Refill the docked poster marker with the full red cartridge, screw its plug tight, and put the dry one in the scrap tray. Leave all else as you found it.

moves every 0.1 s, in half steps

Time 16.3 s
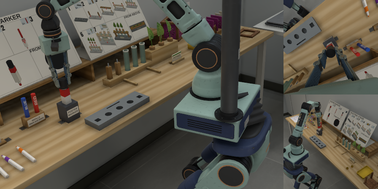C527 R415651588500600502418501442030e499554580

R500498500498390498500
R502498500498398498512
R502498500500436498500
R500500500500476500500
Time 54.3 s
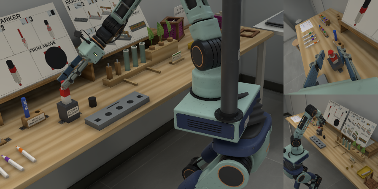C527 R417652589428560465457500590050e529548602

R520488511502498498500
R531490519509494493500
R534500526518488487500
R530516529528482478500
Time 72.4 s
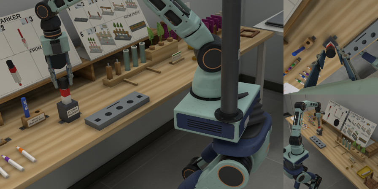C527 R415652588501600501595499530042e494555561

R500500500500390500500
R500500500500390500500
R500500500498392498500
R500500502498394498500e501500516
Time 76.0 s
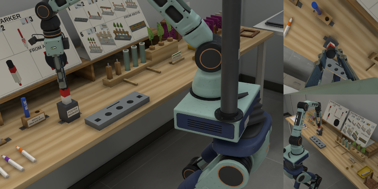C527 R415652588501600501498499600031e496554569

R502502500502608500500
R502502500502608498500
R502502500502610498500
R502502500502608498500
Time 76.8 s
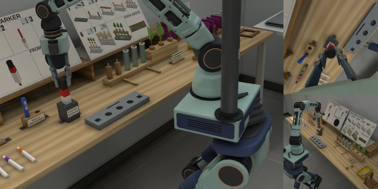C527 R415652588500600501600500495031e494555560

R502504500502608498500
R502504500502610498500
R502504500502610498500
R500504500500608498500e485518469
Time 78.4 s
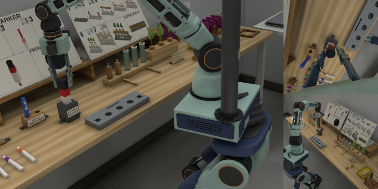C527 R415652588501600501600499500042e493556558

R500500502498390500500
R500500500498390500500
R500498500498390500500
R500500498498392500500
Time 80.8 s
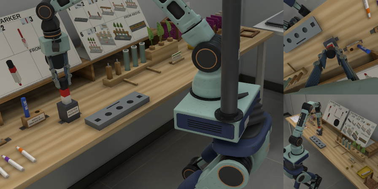C527 R415652588501600501415502448031e498555582

hold
hold
hold
hold
R500500500500544500500
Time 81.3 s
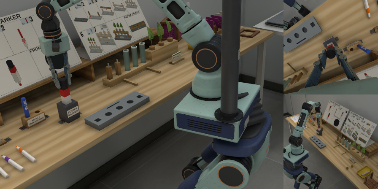C527 R415652588501600501413502452030e498555582

R500500502500588500500
R500502500502604500500
R500502500502606500500
R500502500502604500500
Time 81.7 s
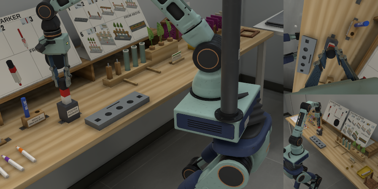C527 R415652588500600501404500527030e498555578

R500502500502604500500
R502502500502604498500
R502502500502604498500
R502502500502602498500
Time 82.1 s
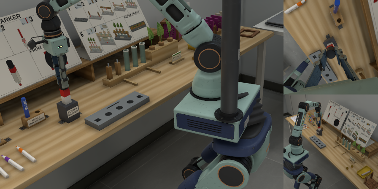C527 R415652588500600501452499588030e497554573

R502502500502604498500
R502502500502604498500
R502502500503606496500
R502502500503604496500
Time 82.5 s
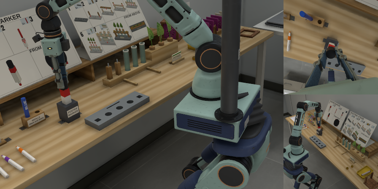C527 R415652588500600501518499598030e496554568

R504502501502604498500
R504502501502604498500e491506470
R502504498500604498500
R502504498501604496500
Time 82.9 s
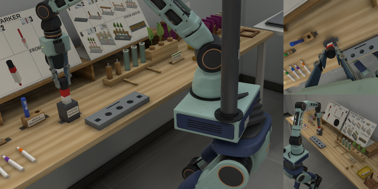C527 R415652588500600501588500548030e495555563

R502504498500604498500
R502504498500604498500
R502504498500600498500
R502504498500578498500
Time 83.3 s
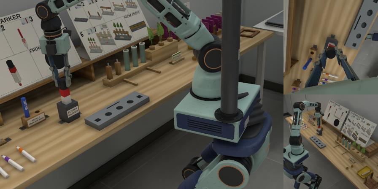C527 R415652588500600501597501475030e494556558

R502504498500550498500
R500504498500538498500
R500504498500536498500
R500504498500536498500
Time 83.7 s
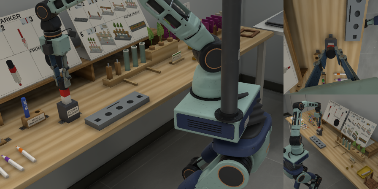C527 R415652588500600502585501447030e493557556

R502504498500536498500
R500504498500536498500
R500504500498536498500
R500504500498536498500
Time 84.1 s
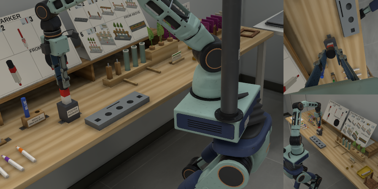C527 R415652588500600502570501428030e492557554

R502504498500534498500
R500504498500526498500
R500504498500518498500
R500504498500514498500
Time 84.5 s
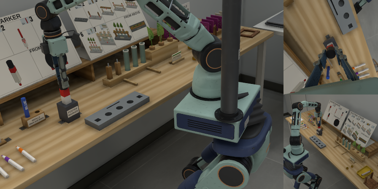C527 R415652588500600502554501416030e492558553

R500504498500514498500
R500500500500498500500
hold
hold
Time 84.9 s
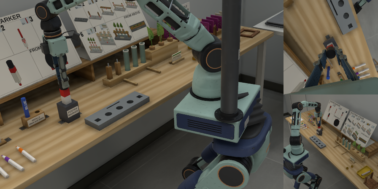C527 R415652588501600502554501416030e492558553

hold
hold
R498500500500500500520
hold
hold
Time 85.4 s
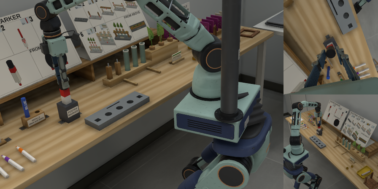C527 R415652588501600502554501416038e492558553

hold
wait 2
R500498500
R500488500
R500472500
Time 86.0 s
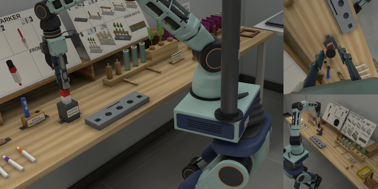C527 R415652588501600502554501416051e492558553

R502450500
R506434499
R519432497
R535444494
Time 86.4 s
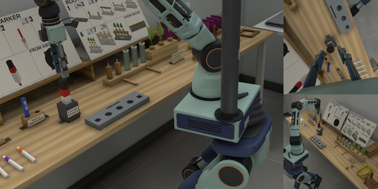C527 R416640588500600502554502416051e497554553

R551458488
R559472487
R548482490
R531490495
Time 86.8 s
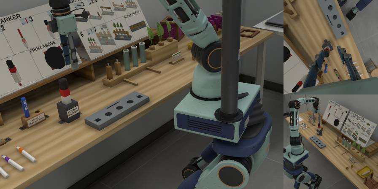C527 R428631585500600502554502416051e508546552

R512498498
R504500499
hold
hold
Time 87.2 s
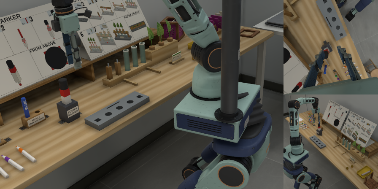C527 R430631585500600502554501416051e510545552

hold
hold
hold
hold
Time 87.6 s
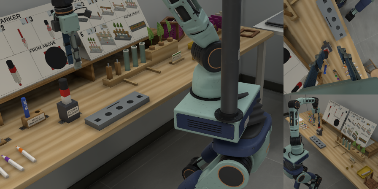C527 R430631585501600502554501416051e510545552

hold
hold
hold
hold
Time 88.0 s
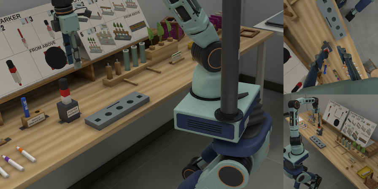C527 R430631585501600502554501416051e510545552

done
